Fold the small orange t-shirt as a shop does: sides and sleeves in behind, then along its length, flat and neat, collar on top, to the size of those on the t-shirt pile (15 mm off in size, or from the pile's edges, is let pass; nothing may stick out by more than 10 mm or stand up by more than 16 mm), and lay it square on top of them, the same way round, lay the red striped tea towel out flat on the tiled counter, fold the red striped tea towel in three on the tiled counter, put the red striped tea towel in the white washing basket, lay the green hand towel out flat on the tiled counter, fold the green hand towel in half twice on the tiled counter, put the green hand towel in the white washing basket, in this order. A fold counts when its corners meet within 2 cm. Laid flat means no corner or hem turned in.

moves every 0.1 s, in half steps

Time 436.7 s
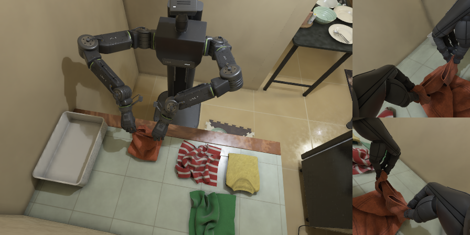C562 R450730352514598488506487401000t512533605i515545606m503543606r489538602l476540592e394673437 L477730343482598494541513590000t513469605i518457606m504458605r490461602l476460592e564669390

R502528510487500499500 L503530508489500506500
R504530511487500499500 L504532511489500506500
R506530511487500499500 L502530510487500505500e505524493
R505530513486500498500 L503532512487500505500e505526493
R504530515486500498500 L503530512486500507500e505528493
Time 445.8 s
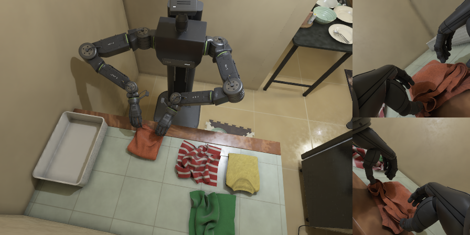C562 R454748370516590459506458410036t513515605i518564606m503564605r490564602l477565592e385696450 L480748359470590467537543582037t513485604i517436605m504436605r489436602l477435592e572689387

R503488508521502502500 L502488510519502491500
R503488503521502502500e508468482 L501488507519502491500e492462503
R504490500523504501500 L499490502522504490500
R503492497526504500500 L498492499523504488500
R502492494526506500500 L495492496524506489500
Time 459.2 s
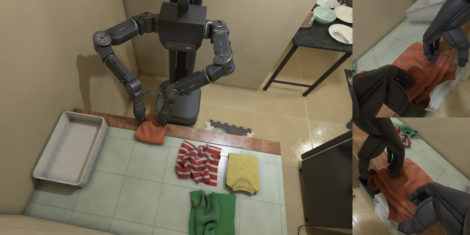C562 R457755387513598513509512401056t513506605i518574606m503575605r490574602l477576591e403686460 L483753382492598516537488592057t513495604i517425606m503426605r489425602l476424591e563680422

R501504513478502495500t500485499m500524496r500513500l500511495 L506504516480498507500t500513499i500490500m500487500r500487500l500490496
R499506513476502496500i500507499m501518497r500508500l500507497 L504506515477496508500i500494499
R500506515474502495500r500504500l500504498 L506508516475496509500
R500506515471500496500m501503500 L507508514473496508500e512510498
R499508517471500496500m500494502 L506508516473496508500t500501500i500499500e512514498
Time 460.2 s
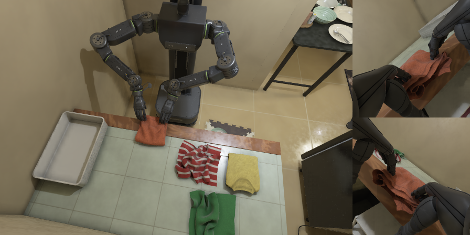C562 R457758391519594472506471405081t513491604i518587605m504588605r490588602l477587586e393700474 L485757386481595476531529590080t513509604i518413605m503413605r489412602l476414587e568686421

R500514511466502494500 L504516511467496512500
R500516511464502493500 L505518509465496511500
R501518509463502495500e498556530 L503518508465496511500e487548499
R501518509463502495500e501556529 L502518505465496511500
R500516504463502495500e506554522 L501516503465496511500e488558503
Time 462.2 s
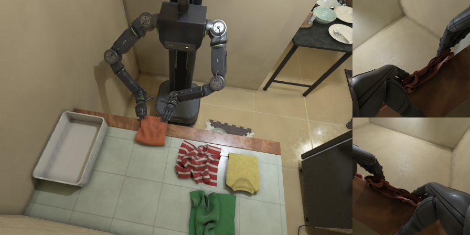C562 R457766388527535410493408462081t513491604i518587605m504588605r490588602l477587586e402734482 L484766383470538413507592538080t513509604i518413605m503413605r489412602l476414587e568738435

L502498501
hold
hold
R502492501 L504494502e506508507
R502488501 L504490500e509512508
R500486500499500502500 L506488501e511512509
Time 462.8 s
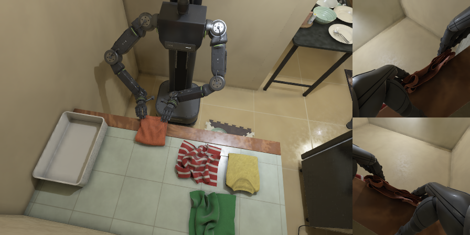C562 R457766388526534410493407463081t513491604i518587605m504588605r490588602l477587586e402734482 L485765383470537412507593537080t513509604i518413605m503413605r489412602l476414587e568739436

R501488498 L505488498e509510508
R501490494 L503492493e503510508
R499494487 L501496487e499512508
R499498487 L500498485e497510507
R499500487 L498500488e495510507
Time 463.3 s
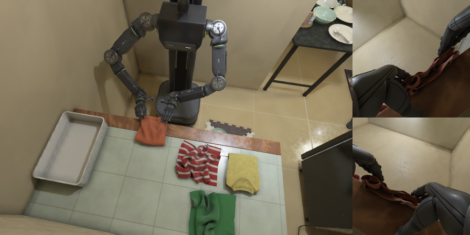C562 R456764387526534410493407463081t513491604i518587605m504588605r490588602l477587586e402734481 L485764381470537412507593537080t513509604i518413605m503413605r489412602l476414587e570741438

R499504493 L499504493e496512509
R502508496 L501508498e494518513
R502512501 L503510499e496518514
R502512501 L502512501e496516514
R502508501 L502510501
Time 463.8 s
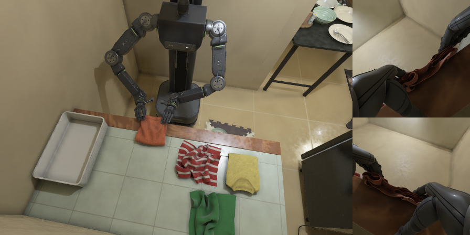C562 R456766385526534410493407463081t513491604i518587605m504588605r490588602l477587586e403735480 L485765379470537412507593537080t513509604i518413605m503413605r489412602l476414587e569744441

R502504501
hold
hold
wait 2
R500494504500498500500t500507501i500495501m500494501r500495500l500497502 L500492504t500492501i500505501m500506501r500504500l500504502
R499490506t500513500i500490500m500489500r500489500l500492504 L502486505t500486501i500511501m500512501r500510500l500508504e501508507
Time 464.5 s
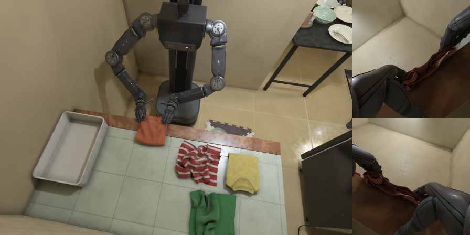C562 R456767385526534410494407463081t513493604i518586605m504586605r490587602l477586587e403735480 L485766379470537412507593537080t513507604i518414605m503414605r489413603l476415587e569745441

R499488506t500513500i500489500m500488500r500488500l500491504 L502486505497498501500t500486500i500512500m500512500r500511500l500509504e504512511
R502488505t500511500i500490500m500488500r500488500l500490504 L502488505t500489500i500510500m500511500r500511500l501509503e503514512
R503490503t500511500i500488500m500488500r500488500l500491502 L502490505t500489500i500510500m500512500r500511500l501510501e502512512
R501492503t500511500i500488500m500488500r500488500l500488501 L500490504500500500500i500511500m500512500r500511500l500512500e503510512
R501492503t500504500i500489500m500489500r500495500l500490500 L503492503t500494500i500510500m500505500r500510500l500505500e503510512
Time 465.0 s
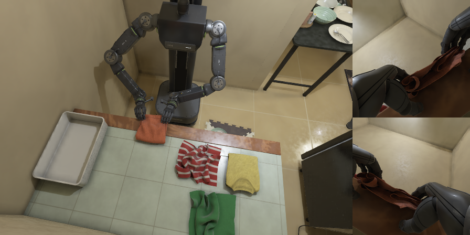C562 R456765386527534410494407463043t513514605i518568606m504570606r490566602l477567592e402734481 L485763380470536412506593536041t513486605i518432606m503433606r489433603l477434591e570747443

R502494505t500503500i500496500m500495500r500495500l500497500 L501494503t500496500i500504500m500506500r500505500l500504500e504510511
R502494505t500503500i500494499m500500499l500498500 L503494503i500506500r500503500
R503494503t500504499i499496499m500497499r500496500l500497500 L501492503t500496499i500504499m500503499r500504499l500505500
R501492503t501516496i499489498m500493498r500497500 L503492503t501483496i500512498m500507498r500505499l500505500
R501492503t500501500i500497500m500495500r499500500l500500499 L503492503t503471490i500518496m500510497r500505500l500504500
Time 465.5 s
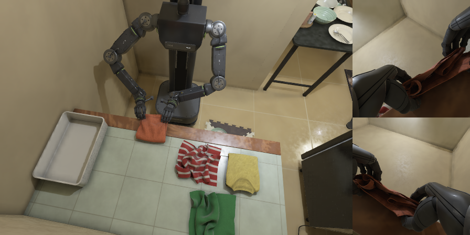C562 R456763386527534410494407463027t513524603i518562605m504565605r490561602l477562592e401733481 L485762381470537412507593536022t513474603i518439605m503439605r489440602l477439592e571748445

R501492503i500500501m500498500r499500500l500501500 L503492503t502477492m500509498l500503500
R503492503t500503500i500496500m500498500r500497500l500498500 L501492503t501492498i499510498r500505500l500505500
R503490503t501514497i500491498m500496499 L501494503t499502502i499507499m500504500r500505500
R503490503t500496500i500500499m500497500r500501500l500501500 L503494503t499504502i499506499l500504500
R501490503i500503500r500503500 L503494503t499505502i500504499r500503500l500503500
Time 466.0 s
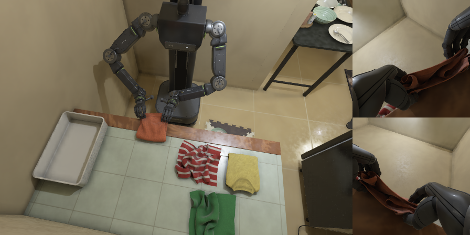C562 R456762387527534410494407463024t513524603i518559604m504562605r489560602l476562592e401733482 L485761381470537412507593536011t513468602i517444605m503444604r489446602l477445592e571748445

Ri500505501 L503494503t500505502i500503500r500503500l500503500
Ri500502501 Lt500504501i500501500m500501500
Lt500503501
Rt500500501i500499500 Lm500501501r500501500
hold
Lt500501500
Rt500502500i500497500m500498500r500497500l500498500 Lt500498500i500502500r500501500l500501500
R502496501t500506500i500495500m500495500r500495500l500495500 L502496501t501485495i500509498m500504498
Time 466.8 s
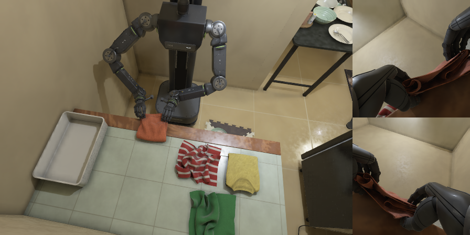C562 R456761387527534410494407463030t513518605i518560605m504560605r489560602l476562592e400732482 L485760381470537412507593536015t513473604i517445605m503445605r489449603l477448592e572748445

R502494501i500495500r500495500 L501494503t503472487i500516494m501508496
R502492501t500505500i500495500m500495500r500495500l501495500 L501492503t505465479i499521491m501512495r500502500l500501500
R502492501t500505500i500495500m500495500r500495500l501495500 L501494503t505470481i499521491
R500490500t500505500i500494500m500495500r500494500l500495500 L501494503t505472482
R500490500t500505500i500494500m500495500r500494500l500495500 L503494503i503523491m500511496l500501500
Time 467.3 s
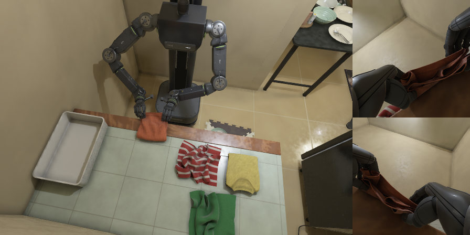C562 R456760387527534410494407463015t513526605i518553606m504554605r489553602l477555592e400732482 L485759381470537412507593536004t513463601i515446605m504447604r489451603l477449592e572748444

R501490498t500505500i500494500m499495500r500494500l500495500 L503492503t505472482m500512496r500502499l500502500
R502492501t500506500i500494500m499495500r500494500l500495500 L501492503i501524490
R502492501t499506500i500493500m500494500r500494500l500494500 L502494501t504471481i500525490m501513495r500502500l500502500
R502492501t499507500i500492499m500494500r500494500l500494500 Lr500502500
Rt500509499i500490497m500493499r500494500l500494500
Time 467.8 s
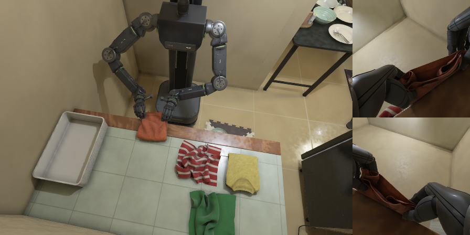C562 R456758386527534410494407463005t513529606i519546607m503547607r489543603l477545592e399731482 L485758381470537412507593536003t514463601i516446606m504449605r489453602l477452592e572748444

Rt500505498m500492498r500495499l500494500 Li501526489r500502500l500501500
Ri499495499m501492499 Lt505470480m500513494
R502498501t500516496i498493498m501495498
Rt502533487i497485494m501492495 Ll500501500
Rt505546475i497477488m501488492
